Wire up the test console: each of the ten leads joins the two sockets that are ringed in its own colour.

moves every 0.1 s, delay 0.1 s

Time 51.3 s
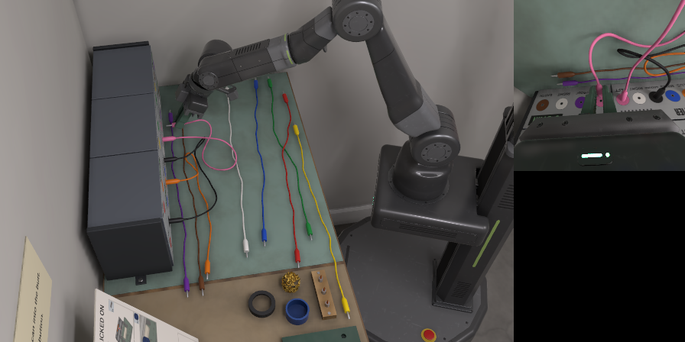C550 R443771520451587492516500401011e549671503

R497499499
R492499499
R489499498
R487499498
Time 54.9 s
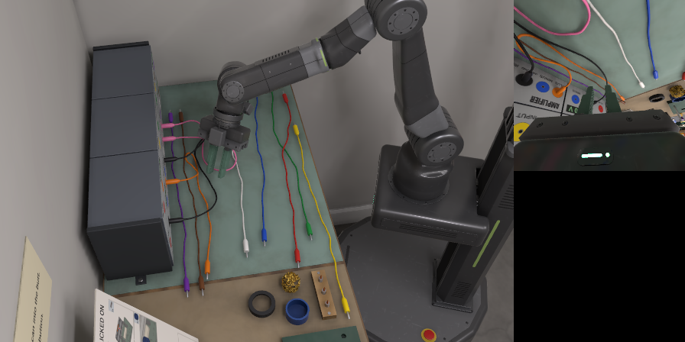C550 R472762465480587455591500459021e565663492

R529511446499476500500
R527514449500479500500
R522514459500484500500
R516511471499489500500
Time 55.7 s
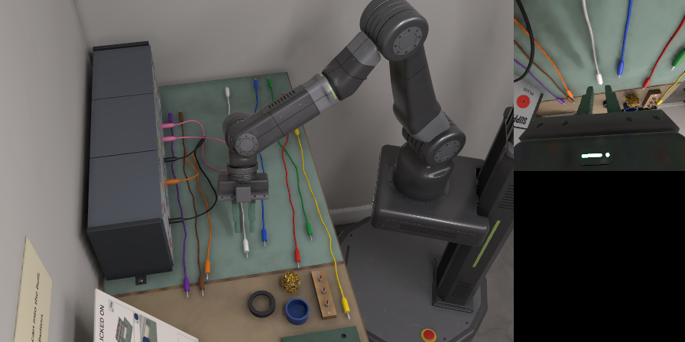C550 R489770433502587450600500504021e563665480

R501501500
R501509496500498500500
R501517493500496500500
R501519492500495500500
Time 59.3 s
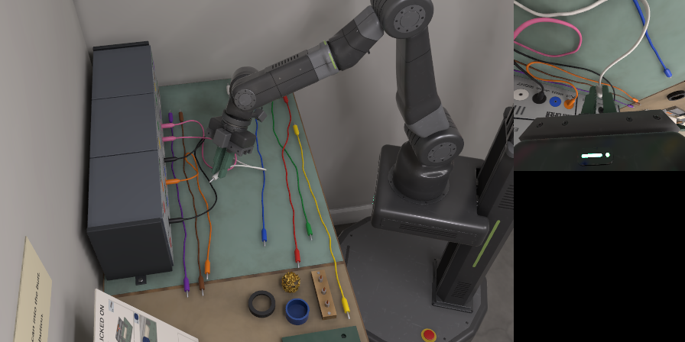C550 R471766475466587463573499432010e568662493

R475502550500529500500
R472503543500528501500
R468506528501523501500
R467509513501519500500
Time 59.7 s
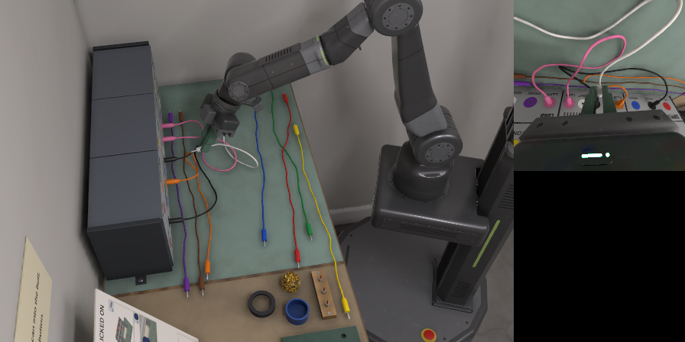C550 R460767496454587480538499407010e563663497

R473510503501513500500
R481507499500508501500
R491503498500504501500
hold
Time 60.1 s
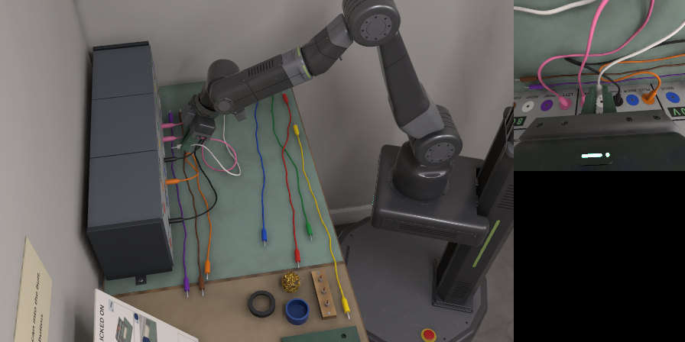C550 R448770499451587491517500402010e554668495

hold
hold
R496499499
R491499498
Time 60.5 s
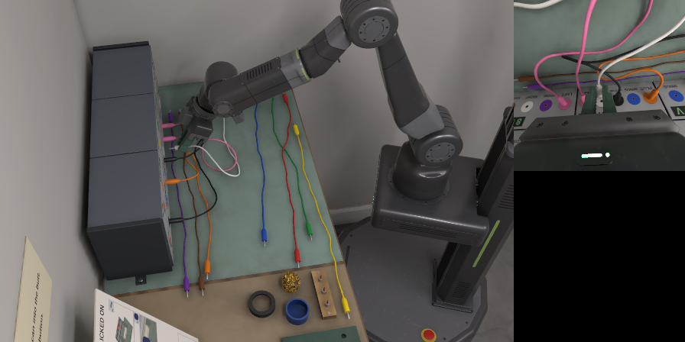C550 R447771499451587492516500401010e553669495

R488499498
R487499498
R484500497
R479501497
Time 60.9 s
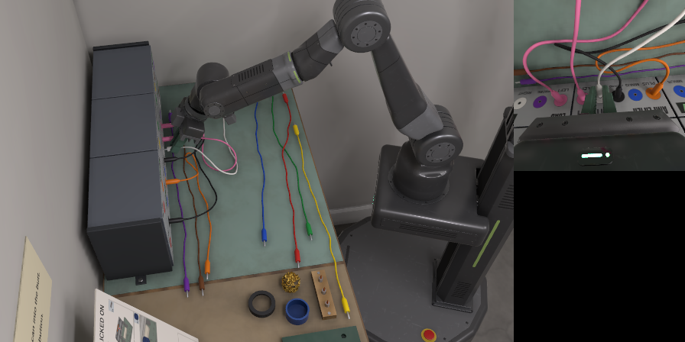C550 R441771498451587492516500401010e549671494

R484501498
hold
hold
R495500500
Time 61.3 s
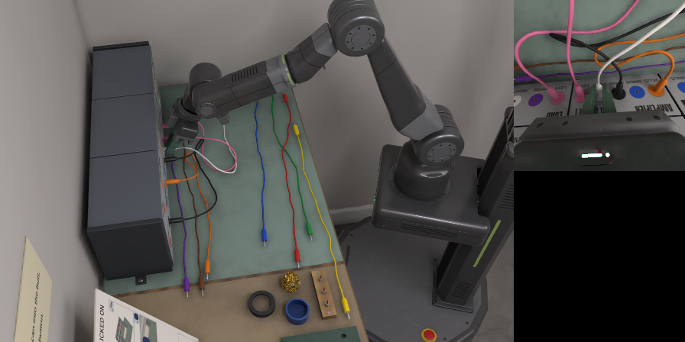C550 R439771497453588492516500401010e546673494

R500499501500500503511
R501499501500500502500
hold
R501499500
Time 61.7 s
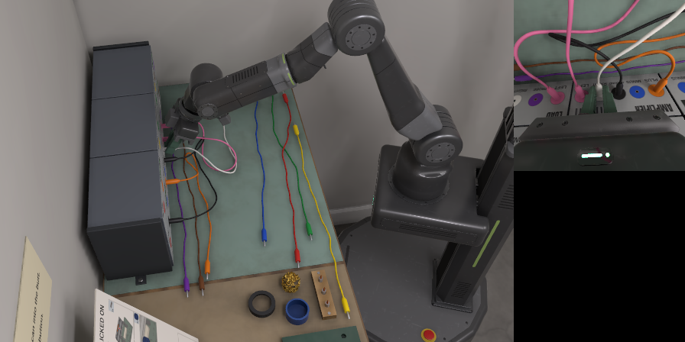C550 R439771497451587492516500401021e547673494

R502499500
hold
hold
hold
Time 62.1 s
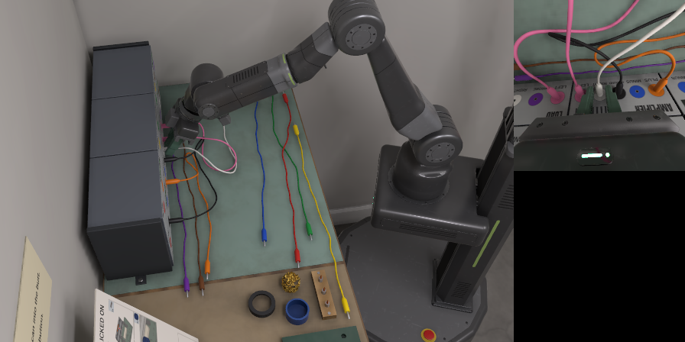C550 R439771497451587492516500401021e547672494

R512486503500502500500
R523473506500506500500
R529469517500514500500
R529477527500521500500
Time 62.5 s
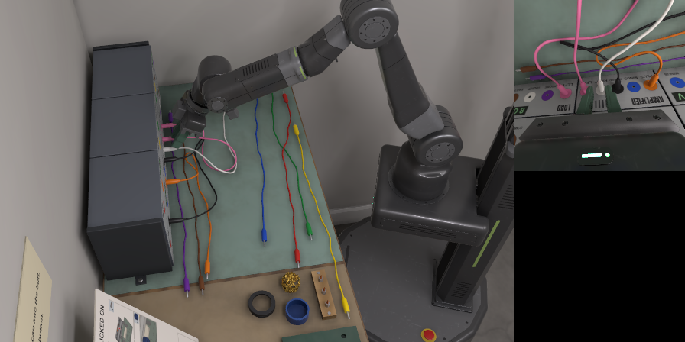C550 R445763499450587495510500400021e553669494

R524488534500526500500
R519496536500528500500
R516501536500528500500
R516503536500528500500
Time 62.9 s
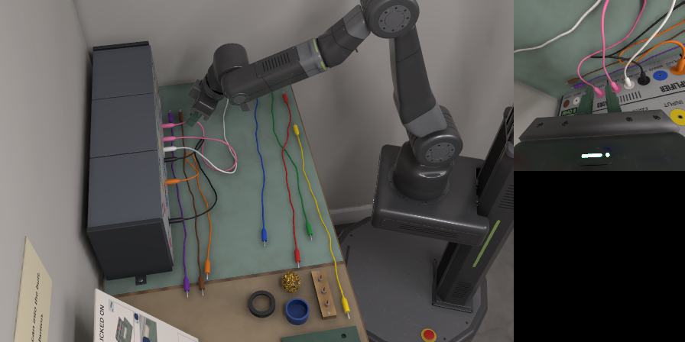C550 R455759514452587514471500404021e562664496

R516504536500529500500
R516504536501529500500
R517504536501528500500
R517503536500528500500
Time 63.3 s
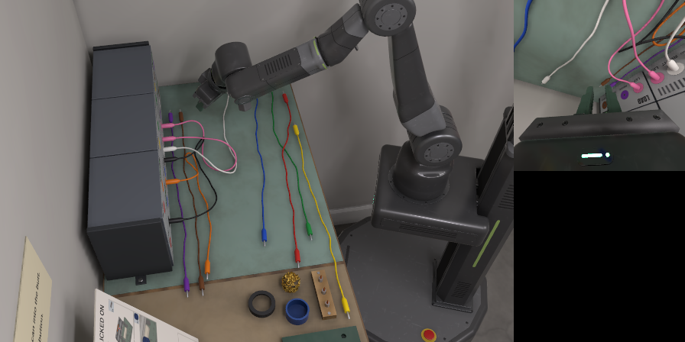C550 R461761530463587533434500425021e562664498

R517504536500529500500
R518506536500529500500
R520510537500528500500
R520513539501527500500
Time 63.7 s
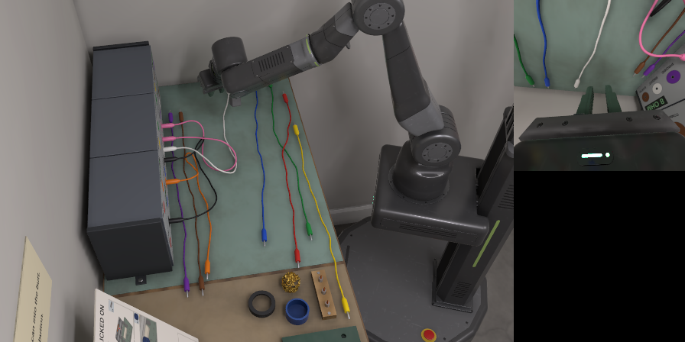C550 R468764546480587545409500459021e558666501

R517515534501522500500
R513514525500516500500
R508508514500508500500
hold
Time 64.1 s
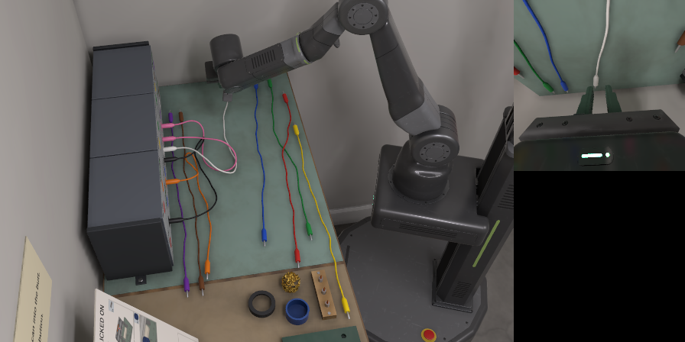C550 R475770559494587549401500488021e552669507

hold
hold
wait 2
R501499499
R501499498
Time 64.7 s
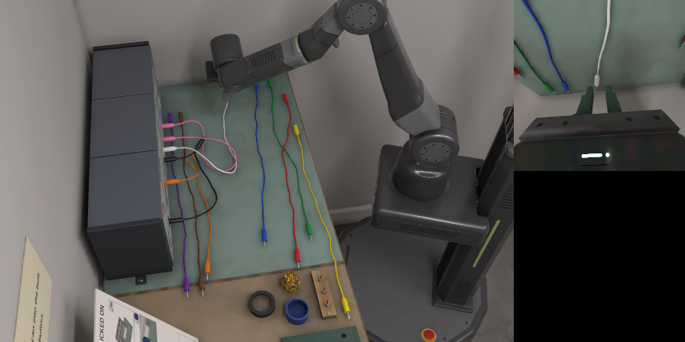C550 R475770559494587549401500488021e551670507

hold
hold
hold
R502509508500508500500
R503517515500515500500
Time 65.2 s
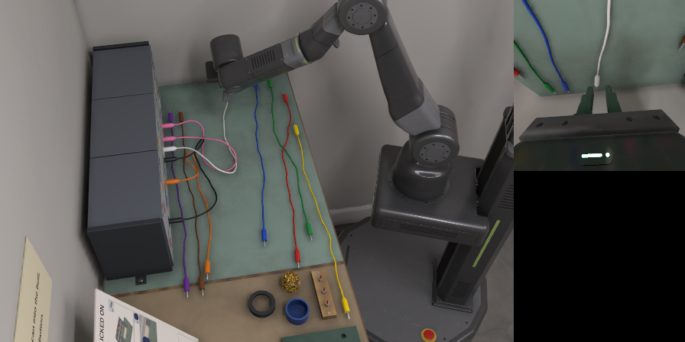C550 R475770559494587549401500488021e551670507

R502522514500511500500
R502519509
R502513504
R501506501
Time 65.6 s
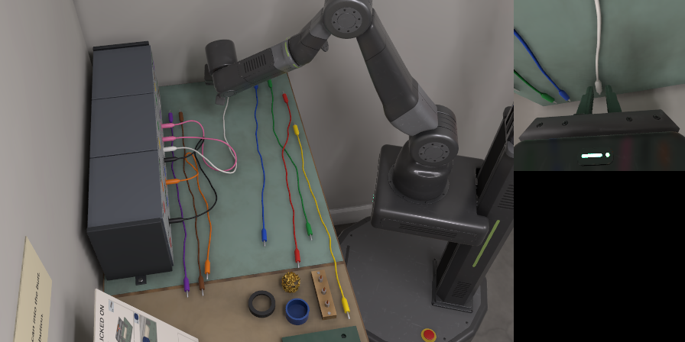C550 R475778564501587550400500502021e545674510

hold
R501500499
R501500499500500500479
hold
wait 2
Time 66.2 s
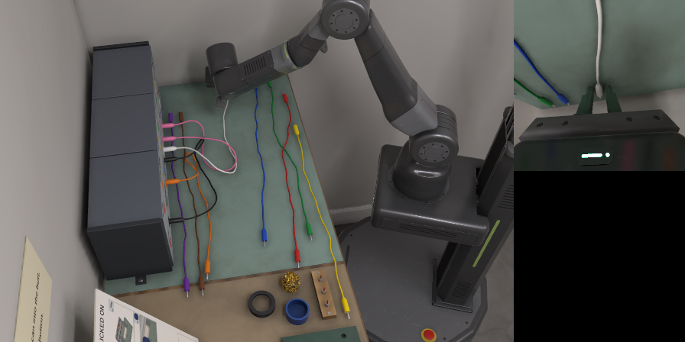C550 R475780565501587550400500503021e544675510

hold
hold
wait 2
R500487495500497500500
R499474490500492500500
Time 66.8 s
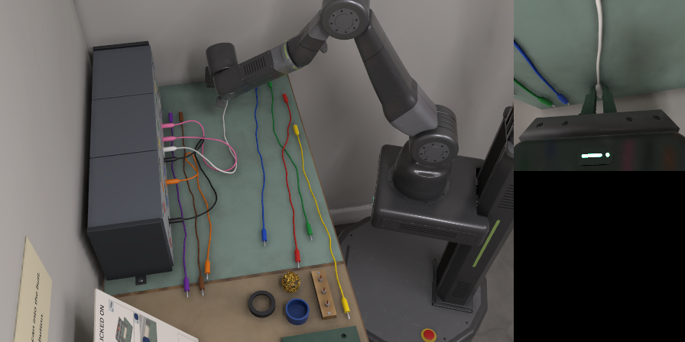C550 R475780564501587550400500502011e545674510

R495468487500484500500
R491472486500477500500
R487481487500473500500
R486490489500472500500
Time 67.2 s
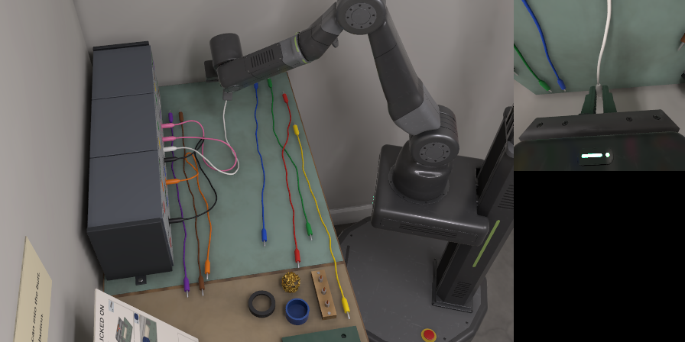C550 R472768559488587548403500475011e554668507

R485496491500472501500
R485497491500472501500
R485498490500472500500
R485499490499472500500
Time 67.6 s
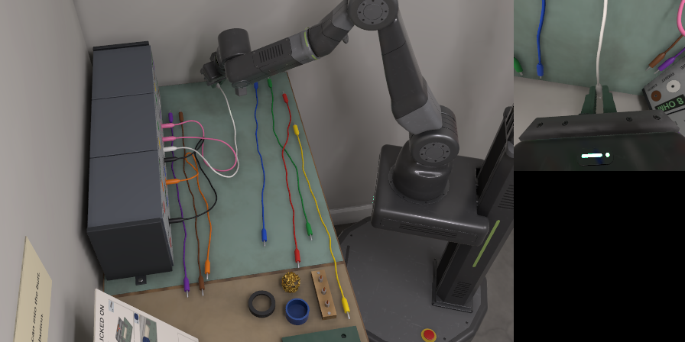C550 R466766555471587541419500441011e557667507

R486499490499472500500
R486498490500471500500
R486498489500471500500
R485499488500472500500
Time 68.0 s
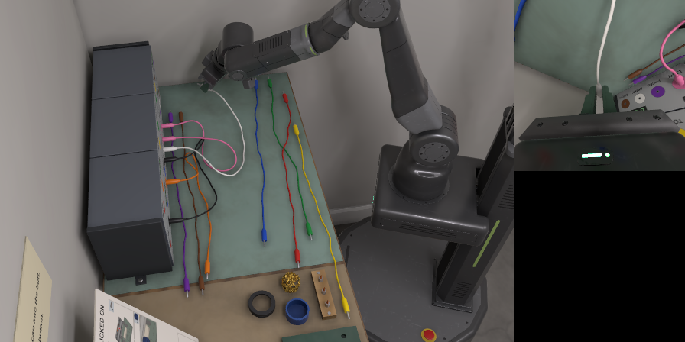C550 R459766550457587524451500413011e558666508

R482501488500472500500
R479503489500472500500
R473506490500474501500
R470509490500478501500
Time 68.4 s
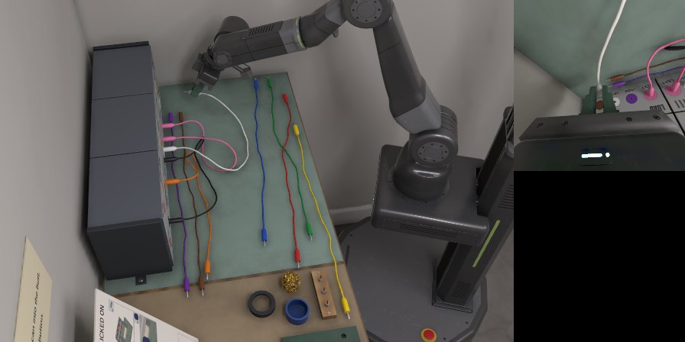C550 R451767545451587505490500400011e554669511

R475509493500485500500
R483506496500491500500
R492502498500495500500
hold
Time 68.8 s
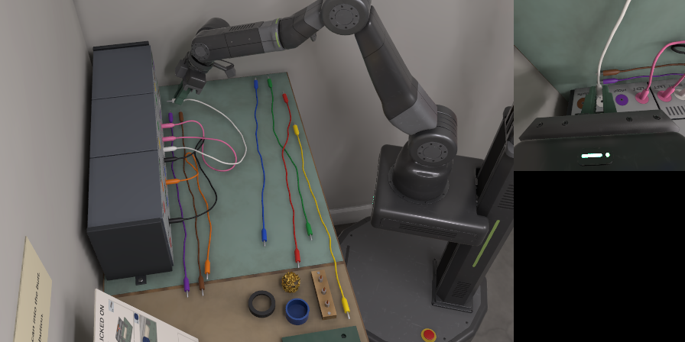C550 R440771542451587493515500401011e544675514

hold
hold
hold
R496498498
R491498497
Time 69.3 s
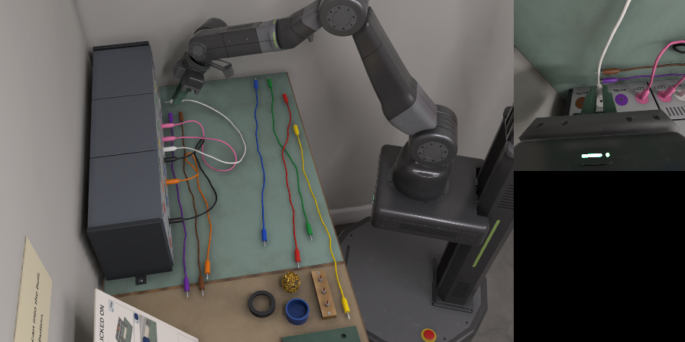C550 R439771542451587492516500401011e544676514

R489499497
R487499498
R483499497
R479501496
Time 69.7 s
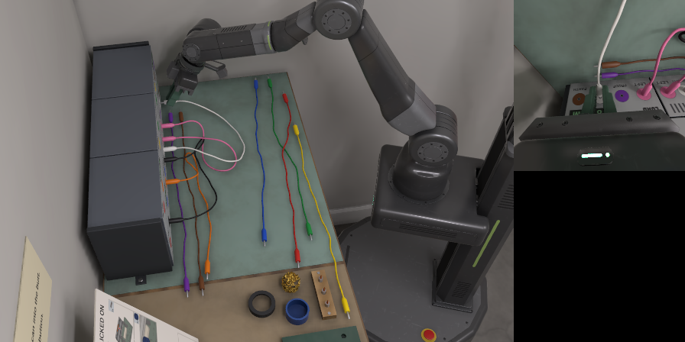C550 R434770541452587492516499401011e539679514

R483501497
hold
hold
R495500499
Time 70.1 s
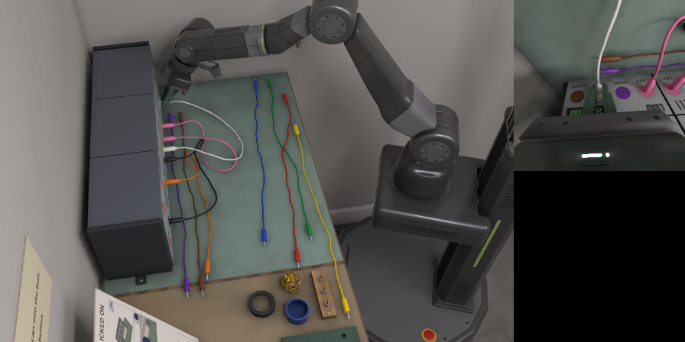C550 R432771541454588492516499401011e537681514

R500499500500500504510
R500498500
hold
hold
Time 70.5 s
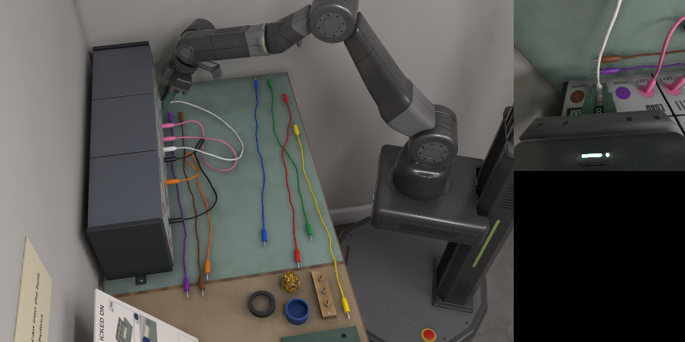C550 R432770541452587492516500401021e538680514

R502499499
hold
hold
hold
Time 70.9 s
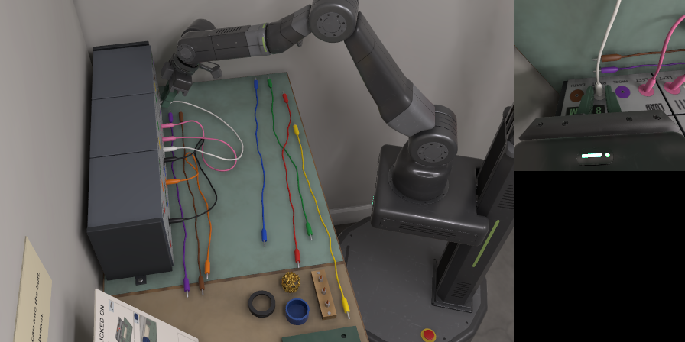C550 R432770541451587492516500401021e539680514

R512485502500503500500
R525472505500506500500
R535470510501514500500
R539479514500523500500
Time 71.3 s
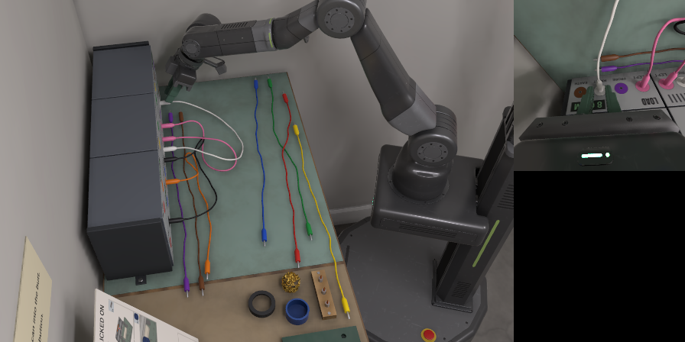C550 R437764542450587494512500401021e545675513

R538489514500528500500
R535497515500529500500
R532502515500530499500
R531503515500530499500
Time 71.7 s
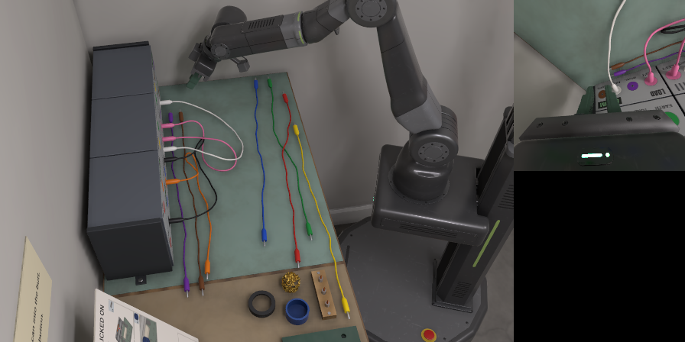C550 R453759548452587513474500404021e558667509

R532503515501530500500
R533504515501530500500
R532503514500530500500
R532504514500530500500
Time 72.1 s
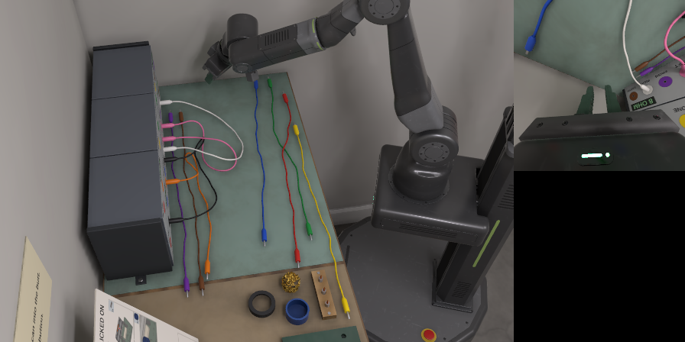C550 R466761555463587533434500424021e563664507

R534505514500530500500
R535506514500530500500
R537510514500530500500
R538514514500529500500
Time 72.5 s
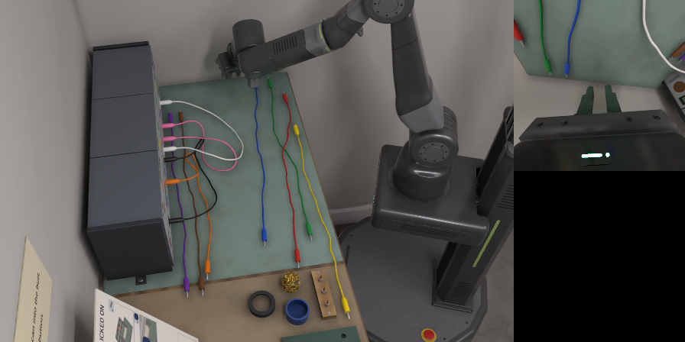C550 R480763561481587546408500460021e564663508

R534515512500524500500
R526514509500517500500
R514508505501509500500
R505503501
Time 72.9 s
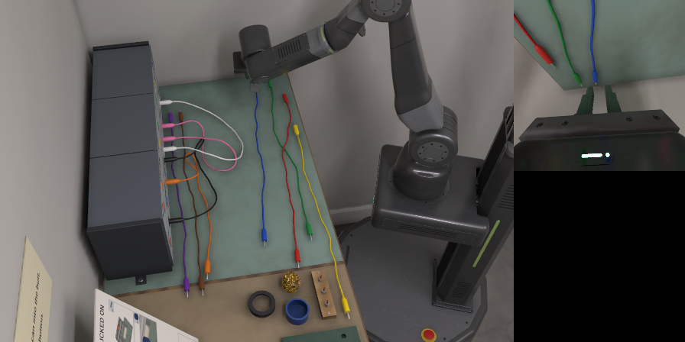C550 R494769567497587550400500495021e563664509

R501500499500500500500
R501499499
R501500500
R501508503
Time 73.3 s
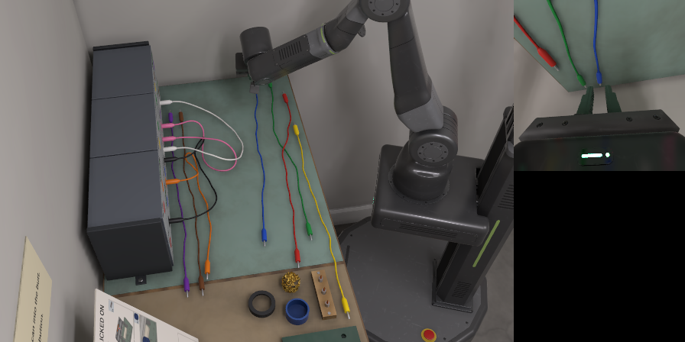C550 R495770567499586550400500497021e563664509

R500517506
R500520506
R500517504
R501512502
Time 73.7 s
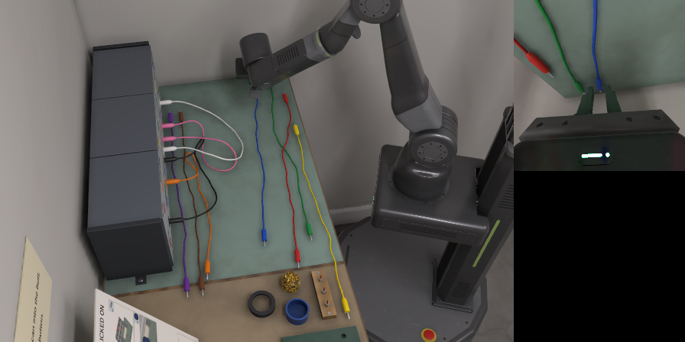C550 R495777569499587550400500497021e559666511

R501507500
hold
hold
R501499500500499500479
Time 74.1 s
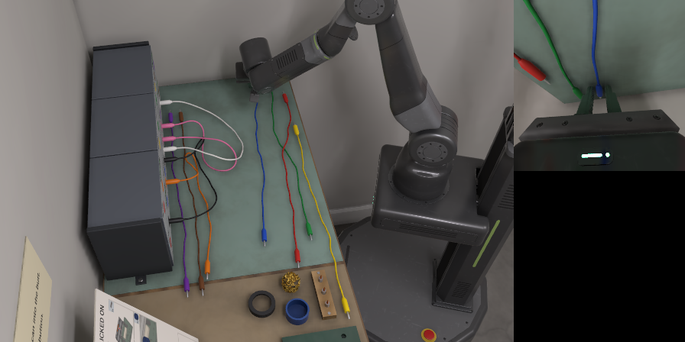C550 R495780569499586550400500497021e557667512

hold
hold
hold
hold
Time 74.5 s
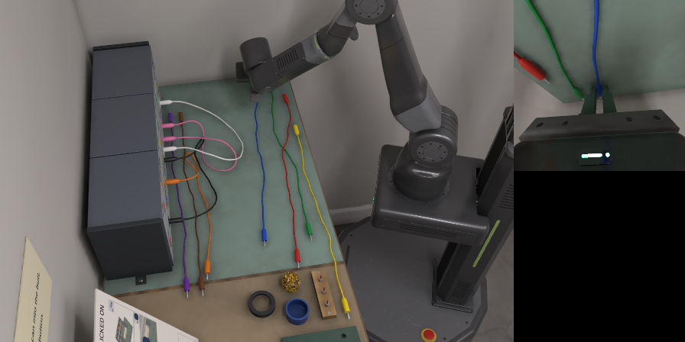C550 R495780570499587550400500496010e557667512

hold
R501486495500497500500
R499473488500492500500
R494467475500485500500
R488469462500479500500
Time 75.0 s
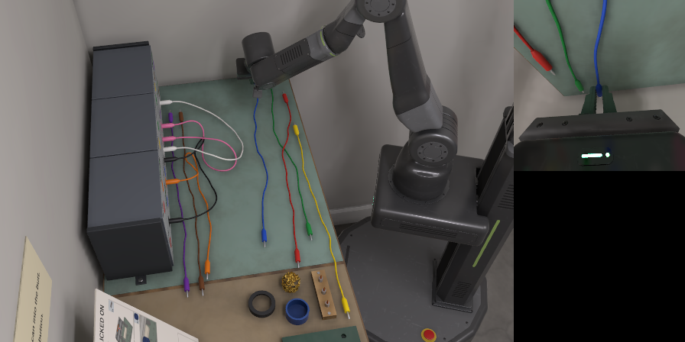C550 R494773566494587550401500488010e561665510

R483476452499475500500
R479483446499472500500
R476489442500471500500
R476493441500471500500
